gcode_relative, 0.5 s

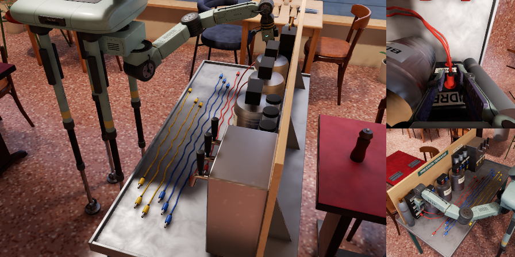R 772 378 174, 21 6 -98, 0 100 6, 26. Base. Camera 880 -1229 922, -24 75 -62, 95 31 0

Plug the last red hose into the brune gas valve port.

G91 G1 X-35.7 Y5.5 Z24.0 A-0.4 B0.3 C9.5 S25.6
